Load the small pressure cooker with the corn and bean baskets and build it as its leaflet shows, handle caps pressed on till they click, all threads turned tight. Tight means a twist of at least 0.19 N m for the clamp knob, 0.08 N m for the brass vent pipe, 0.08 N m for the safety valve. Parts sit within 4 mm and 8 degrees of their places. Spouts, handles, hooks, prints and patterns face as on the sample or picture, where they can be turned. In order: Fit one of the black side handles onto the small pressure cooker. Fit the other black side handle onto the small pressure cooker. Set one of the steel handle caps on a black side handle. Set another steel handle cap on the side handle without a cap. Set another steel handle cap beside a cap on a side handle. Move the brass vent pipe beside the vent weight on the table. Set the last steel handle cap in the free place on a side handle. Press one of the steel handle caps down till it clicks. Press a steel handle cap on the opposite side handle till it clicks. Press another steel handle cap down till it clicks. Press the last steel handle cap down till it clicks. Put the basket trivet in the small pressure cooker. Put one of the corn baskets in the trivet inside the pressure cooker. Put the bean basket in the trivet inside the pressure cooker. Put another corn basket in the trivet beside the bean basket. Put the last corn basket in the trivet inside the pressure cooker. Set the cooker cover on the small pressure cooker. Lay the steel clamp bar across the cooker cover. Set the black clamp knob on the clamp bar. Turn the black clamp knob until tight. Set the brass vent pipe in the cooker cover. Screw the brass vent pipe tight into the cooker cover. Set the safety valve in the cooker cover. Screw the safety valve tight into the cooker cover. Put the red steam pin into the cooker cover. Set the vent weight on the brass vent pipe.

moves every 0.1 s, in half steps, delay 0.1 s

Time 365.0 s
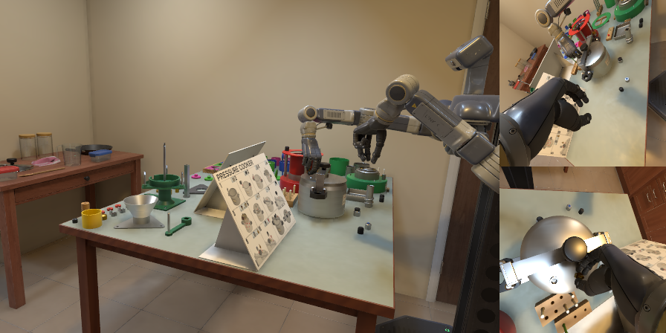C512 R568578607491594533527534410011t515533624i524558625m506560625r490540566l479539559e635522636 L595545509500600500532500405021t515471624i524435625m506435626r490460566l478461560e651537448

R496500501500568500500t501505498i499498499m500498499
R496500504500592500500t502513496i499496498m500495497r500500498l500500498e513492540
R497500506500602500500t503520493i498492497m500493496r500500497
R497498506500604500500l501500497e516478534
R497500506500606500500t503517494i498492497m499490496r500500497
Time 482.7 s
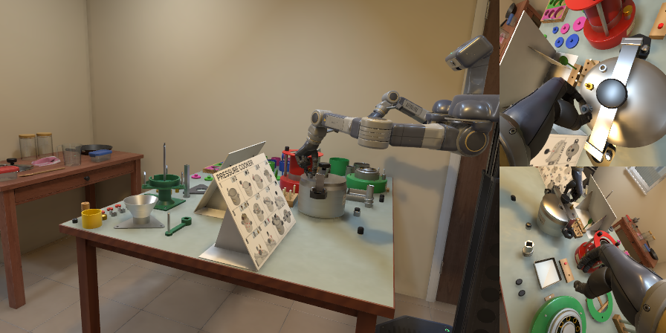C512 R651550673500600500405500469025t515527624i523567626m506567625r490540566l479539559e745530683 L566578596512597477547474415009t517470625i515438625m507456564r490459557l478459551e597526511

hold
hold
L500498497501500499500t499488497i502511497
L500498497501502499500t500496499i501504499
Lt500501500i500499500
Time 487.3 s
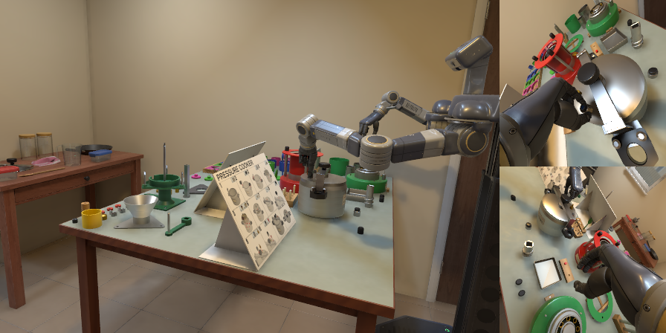C512 R650550673500600500405500469025t515527624i523567626m506567625r490540566l479539559e745530683 L567579596500600500464500407007t516468624i515437625m506455563r490457556l478458551e598540511

L503498497500544500500
L503500497500544500500
L503500497500546500500t498484494
L504498496500536500500
hold
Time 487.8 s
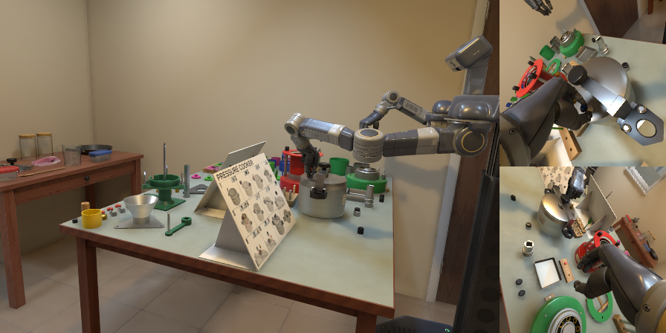C512 R650550673500600500405500469025t515527624i523567626m506567625r490540566l479539559e745530683 L567579596500600500432500427007t518468624i515437625m506455563r490457556l478458551e598536522

L503498497500504500500
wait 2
Lt498492497i502510497
Lt500499500i500501500
Lt500501500i500498500
Lt500502500i500497500
L502500496t500503500i500496500
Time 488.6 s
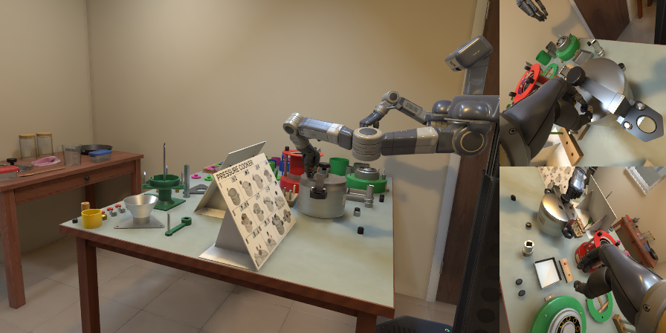C512 R651550673500600500405500469025t515527624i523567626m506567625r490540566l479539559e745530683 L567578596501600500429501430010t518470624i515436626m506455563r490457556l478458551e598536525

Lt500504500i500496500
Lm500500502r500501501l500501501
Lt498503500m500501506r500501504l500500503
Lm500502507l500501504
Lt497501500m500501507r500501507l501502506
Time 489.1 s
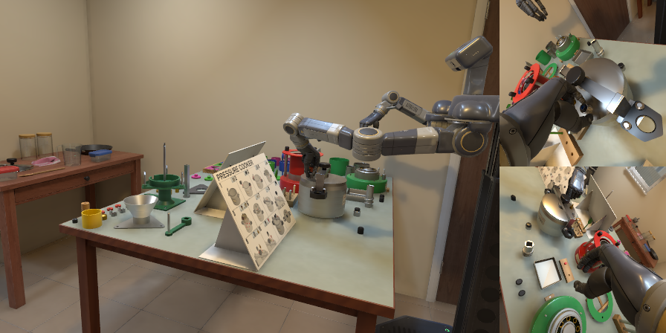C512 R651550673500600500405500469025t515527624i523567626m506567625r490540566l479539559e745530683 L567579595500600500429501430016t518474624i515431625m506456565r490458557l478459552e598536525

Lm500500505r500501505
Lt499501500r500501505l500501502
Lm500500502l500500502
Lm500499502
hold
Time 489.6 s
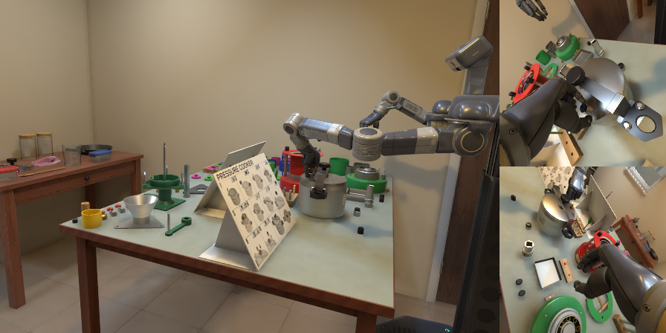C512 R651550673500600500405500469025t515527624i523567626m506567625r490540566l479539559e745530683 L567579595500600500429501429017t515476624i515431626m507457573r490460565l478461558e598536525

L503498497500490500500
L503498497499472501500
L502500496499454501500e501508441
L502500496501436501500
L502498496503426500500
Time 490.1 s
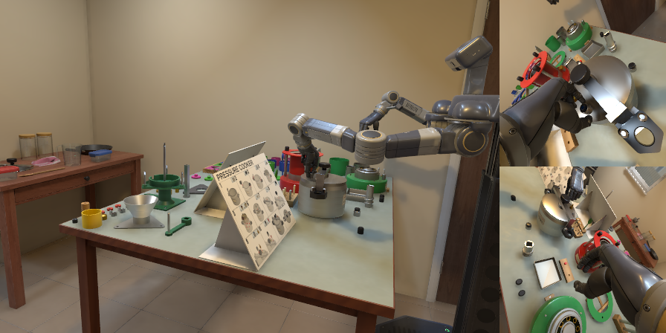C512 R650550673500600500405500469025t515527624i523567626m506567625r490540566l479539559e745530683 L567579595500600499450499413018t515476624i515431626m507456574r490460566l478460559e598537518

L502498496501424499500
L501498499501430499500e508494448
L503498500500444500500
L501498499500464500500
hold
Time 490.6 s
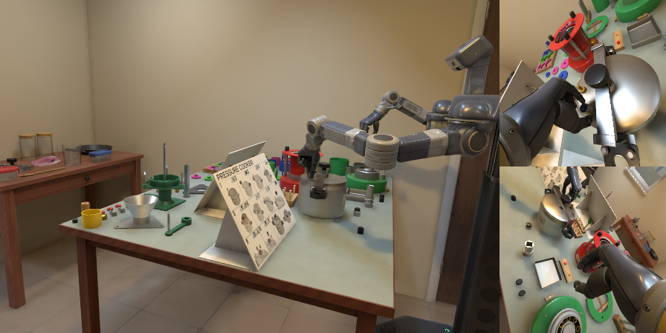C512 R651550673500600500405500469025t515527624i523567626m506567625r490540566l479539559e745530683 L567579595500600500510500400018t515476624i515431626m507456574r490460566l478460559e600538501

hold
hold
Lt500496500i500505500
hold
Li500506500
Lt499497501i500506500
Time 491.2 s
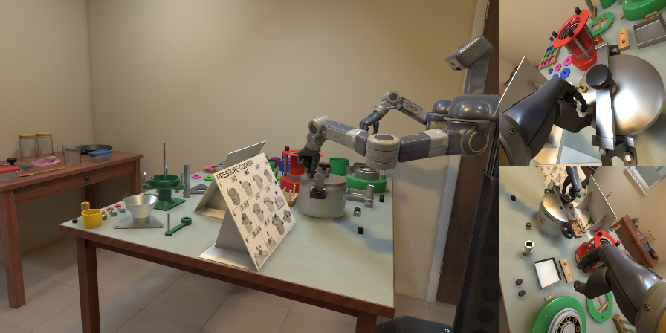C512 R651550673500600500405500469025t515527624i523567626m506567625r490540566l479539559e745530683 L567579595500600500513500401012t516473624i515435626m507456574r490460566l478460559e600538500

Lt499497501i500506500
Lt500496500i500501499
Lt500498499i500502499
Lt501492497i502511497m500500499
Lt501485496i503518495m500500497r500500497l501500498
Lt502481494i504523492
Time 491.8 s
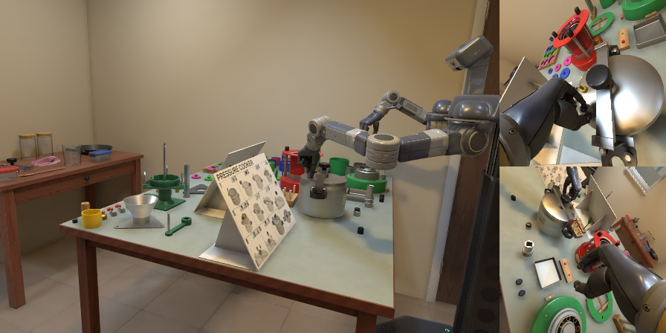C512 R651550673500600500405500469025t515527624i523567626m506567625r490540566l479539559e745530683 L567579595500600500513500401009t515470624i515437626m507456574r490460566l478460559e600538500

Lm500500497l501499497
Lt502481494m500500497r500500497
Lm500500497l500500498
Lm500500497r500500497l500500498
hold
Lm500500497r500500497l500499498
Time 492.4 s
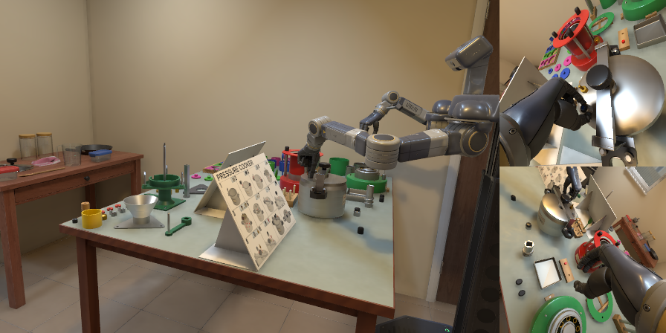C512 R651550673500600500405500469025t515527624i523567626m506567625r490540566l479539559e745530683 L567579596500600500513500401007t515469624i516438626m507456568r490460560l479460555e600538500

hold
hold
L503498497500506500500m500500497r500499498l500499498
L503498497500516500500
L503498497500530500500
L503498497500540500500m500499498r499499499l500500499
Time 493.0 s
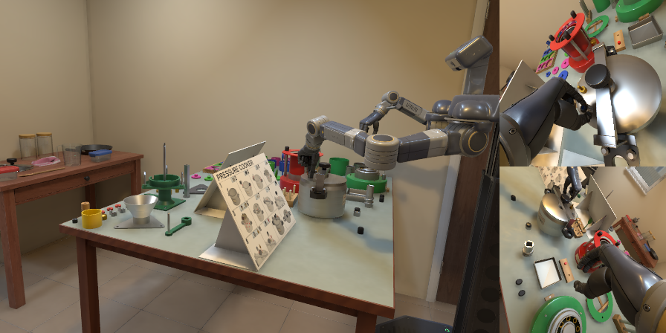C512 R650550673500600500405500469025t515527624i523567626m506567625r490540566l479539559e745530683 L567579596500600500501500400007t517469624i515438626m507456564r491459557l478458552e600539502

L504500496500546500500
L504498496500548500500e495498535
L506498497500546500500t497482494r500498499
L507498496500544500500
L507498496500528500500
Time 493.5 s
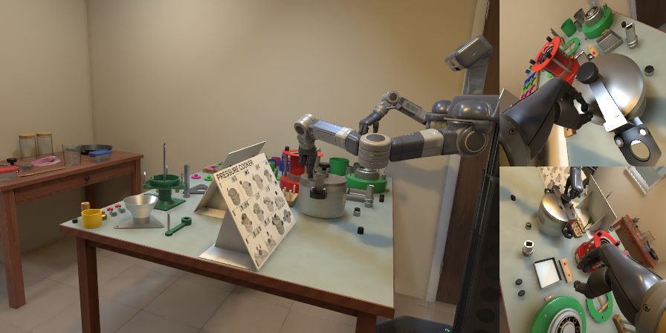C512 R650550673500600500405500469025t515527624i523567626m506567625r490540566l479539559e745530683 L566579596500600500464500407008t520469624i515438626m507455562r490457556l478458551e598539510

L504498496500510500500t495482494
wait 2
Lt496487496i503517495
Lt499495499i501506499
Lt500501500i500499500
Lt500502500i500498500
Lt500503500i500497500
Lt500504500i500497500
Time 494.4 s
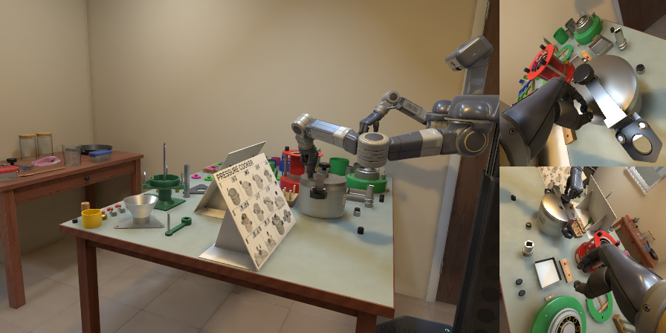C512 R651550673500600500405500469025t515527624i523567626m506567625r490540566l479539559e745530683 L567578595500600500456500410011t519470625i515436626m507455562r490457555l478458551e598539513

Lt498505500i500494499m500501505r500502504l501502504
Lt497504500i500496499m500501504l500501503
Lt497502500m500502508r500502507l501502506
Lm499501507
Lt499500500m499500506r500500502l500500503
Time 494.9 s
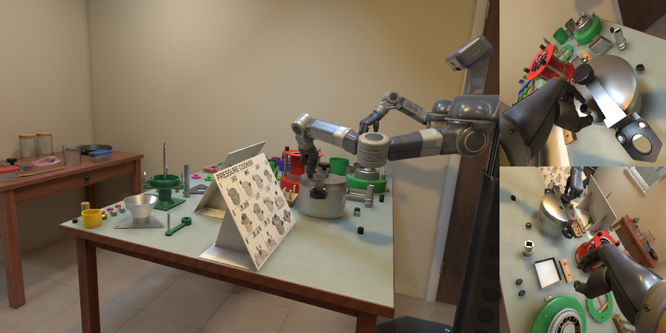C512 R651550673500600500405500469025t515527624i523567626m506567625r490540566l479539559e745530683 L567578595500600500456500410018t516476625i515430625m507456567r490459560l478460554e598539513

Lt499500500i500501500m500500503r500500502l500500502
Lm500500502r500500502l500500502
hold
Lr500500502
Lt500495500i500504500r500501502
Lt500494500i500505500
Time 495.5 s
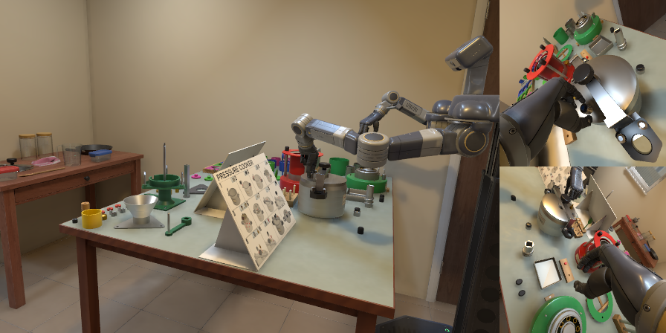C512 R651550673500600500405500469025t515527624i523567626m506567625r490540566l479539559e745530683 L567578595500600500456500410017t515476625i515431625m506457574r490459565l478461559e598539513

Li500505500
Lt500495500i500506500
Lt500495500i500505500
Lt500499499i500502499
Lt500492497i501509497m500500499r500500499
Lt501484494i502516494m500500497r500500497l501500497
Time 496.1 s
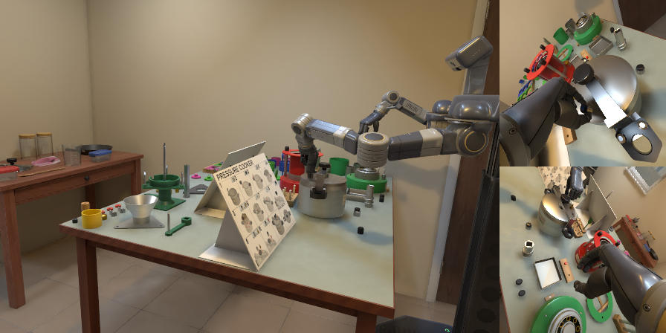C512 R651550673500600500405500469025t515527624i523567626m506567625r490540566l479539559e745530683 L567578595500600500456500410009t515470624i515436625m506457574r490460566l478461559e598539513

Lt502479493i504520493
Lm500500497r500500497
Lm500500497r500500497l501500498
Li502520493m500500497r500500497l500500498
Lm500500497r500500497l500500498
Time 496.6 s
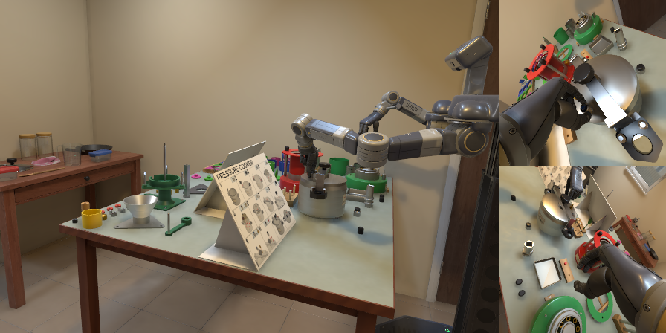C512 R650550673500600500405500469025t515527624i523567626m506567625r490540566l479539559e745530683 L567579596500600500456500410007t516468624i517437625m506457569r490460562l479460556e598539513

Lm500500497r500500497l500500498
hold
Lm500500497r500499497l500499498
hold
L503500497500504500500
L503500497500522500500m500499498r499499499l500499499
L502498496500540500500
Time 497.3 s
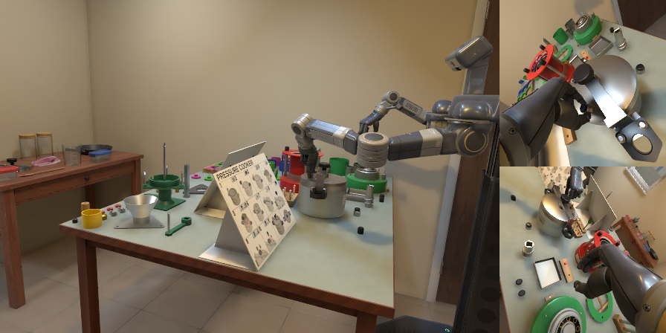C512 R651550673500600500405500469025t515527624i523567626m506567625r490540566l479539559e745530683 L567579595500600500455500411007t515468624i515438625m507457564r490459557l479459552e598539514

L503500497500548500500
L503500497500546500500t499481493r500498499l500499499e501474559
L504498496500528500500
hold
hold
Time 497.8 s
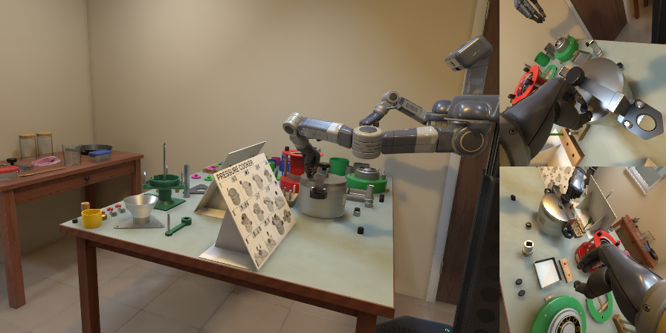C512 R650550673500600500405500469025t515527624i523567626m506567625r490540566l479539559e745530683 L567579596500600501427500432007t519468624i515437625m507456563r490458556l478458551e598534526

Lt497486496i503515495
Lt499495499i501505499
Lt500501500i500499500
Lt500502500i500498500
Lt500503500i500497500
Lt500504500i500496500
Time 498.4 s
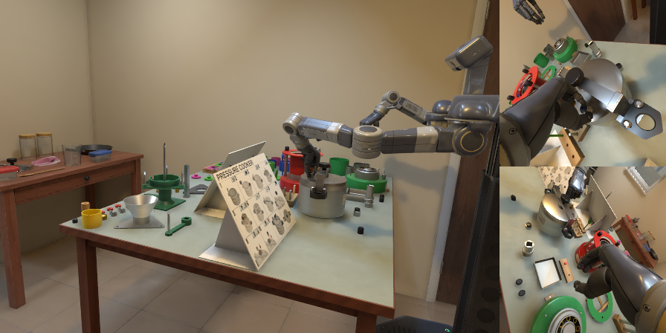C512 R651550673500600500405500469025t515527624i523567626m506567625r490540566l479539559e745530683 L567578595500600500426500433010t519470624i515436626m507456563r490457556l478458551e598534526

Lt498505500i500496500m500499504r500502504l500502503
Lt497504500m500501506r500501504l500501503
Lt497502500m500500506r500502507l501502506
Ll501501503
Lt499500500m500500502r500500504l501502504
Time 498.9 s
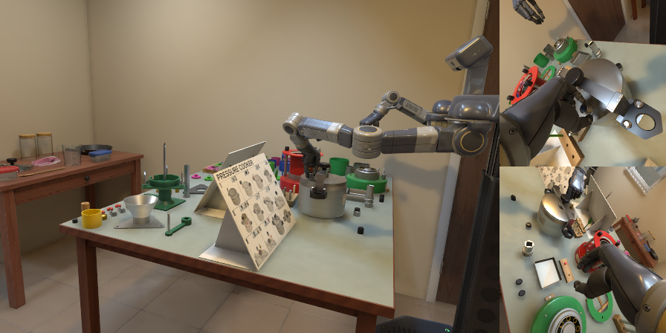C512 R651550673500600500405500469025t515527624i523567626m506567625r490540566l479539559e745530683 L567579595500600500426500433017t516475624i515431626m507456568r490459560l478459554e598534526

Lt499500500m500500502r500500502l501501503
Lm500500502r500500502
Lm500500502r500500502l500500502
Lm500500502r500500502
Lm500500502
Rt500496501i500506501m500496498 Lm500500502
Rt500484502i498519502m499484486
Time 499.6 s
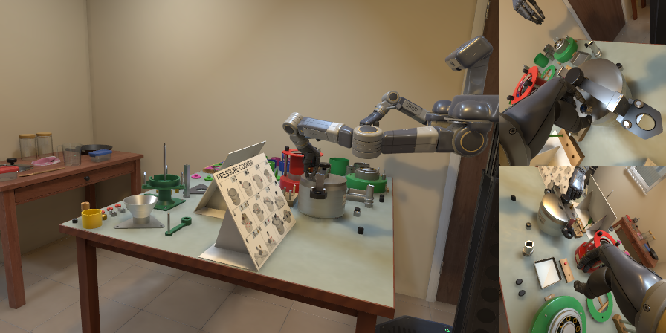C512 R651550673500600500405500469025t515527624i523567626m506567625r490540566l479539559e745530683 L567578595500600500426500432018t515476624i515431626m507456572r490459566l479461560e598534526

Rt501474502i497529501m499479469 Lm500500502
Rt500467498i495531498m500482458
Rt500475496i494521496m501492465
Ri495511497m501497483
Rm501499494
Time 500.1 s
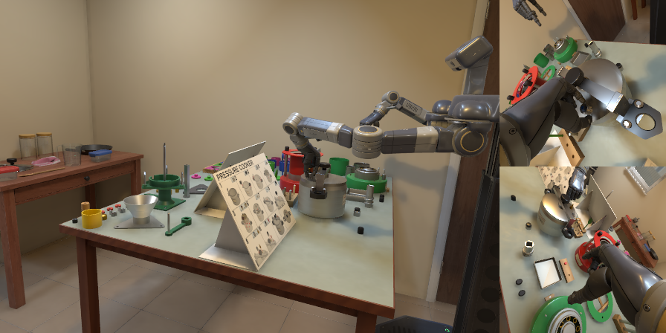C512 R651550673500600500405500469067t515492624i518603625m506544580r490540566l479539559e745530683 L567578595500600500426500433018t515476624i515431626m507456574r490459566l479461560e598534526

Rm500500496
Rt500499500
hold
hold
hold
hold
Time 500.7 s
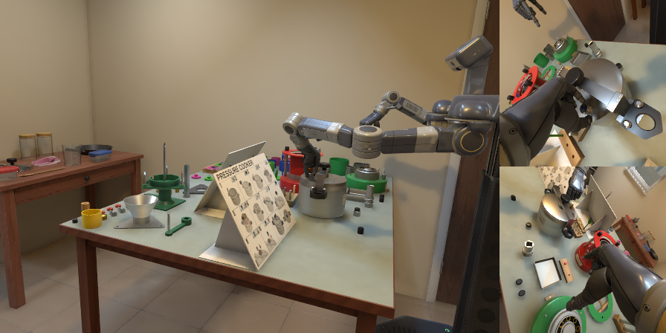C512 R651550673500600500405500469071t515488623i516604624m506544574r490540566l479539559e745530683 L567578595500600500426500432018t515476624i515431626m507456575r490459566l479461560e598534526

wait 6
R494508497t500510502i499496501 L500486497t500504500i500496500
R486522494t500518502i499488501 L500470497t500506500i500494500
R472544491500498500500i499488500e481512509 L503452497500492500500
R459562489t500512500i500491499 L507438496500480500500
R451572489500498500500t500510499i500491499 L514436497500472500500
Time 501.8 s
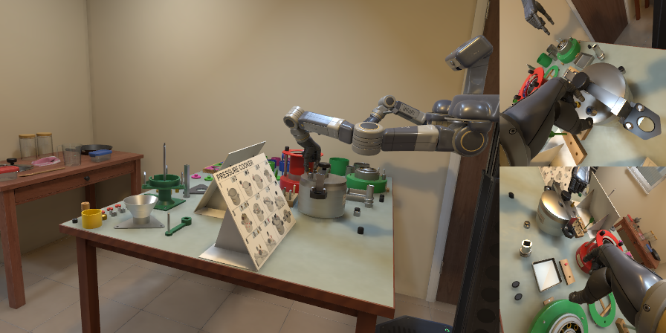C512 R646557673500600500405500468048t515504625i515591626m506543574r490540566l479539559e743532684 L567570595500600500429500429026t515481624i515425626m507456575r490459566l479461560e597531526

R447578487t500513500i500487500 L521444496500466500500
R447582487501498501500t500513500i500486500e457536513 L531454498500464500500
R447582487501496501500t500511500i500487500e453532512 L541464497500464500500
R447582487t500509500i500489500e449534510 L554476496500464500500
R445582486501498501500t501500500i500497500e448540506 L562486496501464499500
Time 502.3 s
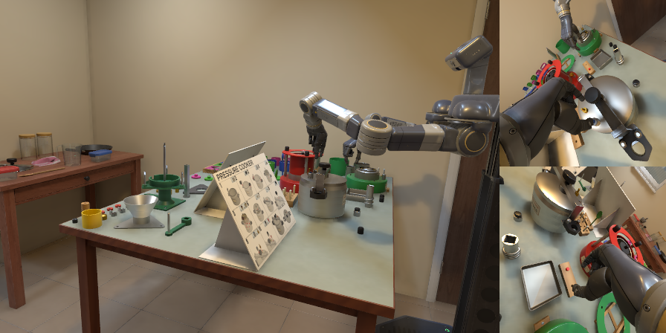C512 R630580670500600499406500465023t515520624i515574625m506543574r490540566l479539559e731541688 L575558595499600500456499410026t515481624i515425626m507456575r490459566l479461560e597529512

R448578489501498501500t501508498i501490498m500500498r500500498l500500498e448538503 L569494497501464499500
R452570490501498501500t500503500i500498500m500500501r500500501l501500500e453534500 L576498499501464499500
R465562492501498501500t500508499i501492499m500500499r500500499l500500499e462528498 L581500498500464500500
R478552494t499499501i499502501m500500501r500500501l500500501 L581500498500464500500
R490538496t500504499i500495499 L578502498501464499500e511470473
